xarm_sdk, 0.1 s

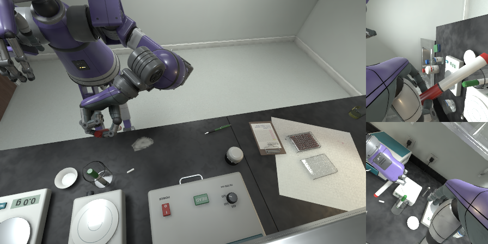R 354 26 384, 0 0 -100, 100 0 0, 96, tips 15 -12 123, 21 106 124, 4 106 125, -13 107 122. L 535 146 269, 75 -27 -60, 32 95 -3, 4, tips 18 -33 107, 19 -57 107, 7 -45 63, -10 -43 56. Camera 780 295 654, -54 17 -82, 22 97 5
right.set_servo_cartesian([354.5, 25.8, 384.2, 179.9, 0.1, 90.0])
right.set_gripper_position(850)
right.move_thumb(14.9, -12.0, 123.1)
right.move_index(21.1, 105.6, 124.2)
right.move_middle(3.9, 106.3, 125.3)
right.move_ring(-12.6, 106.7, 121.6)
left.set_servo_cartesian([535.5, 146.1, 269.0, -176.8, 53.2, 163.9])
left.set_gripper_position(33)
left.move_thumb(18.4, -32.5, 107.2)
left.move_index(19.2, -57.4, 106.9)
left.move_middle(6.8, -45.1, 62.5)
left.move_ring(-10.0, -43.1, 55.7)

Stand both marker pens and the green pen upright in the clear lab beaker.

right.set_servo_cartesian([354.6, 25.8, 384.2, 179.9, 0.1, 90.0])
left.set_servo_cartesian([542.6, 111.2, 277.7, -176.4, 66.8, 162.0])
left.set_gripper_position(0)
left.move_thumb(18.0, -39.0, 102.5)
left.move_index(19.8, -52.1, 105.3)
left.move_middle(6.8, -45.1, 62.4)
left.move_ring(-10.0, -43.2, 55.7)
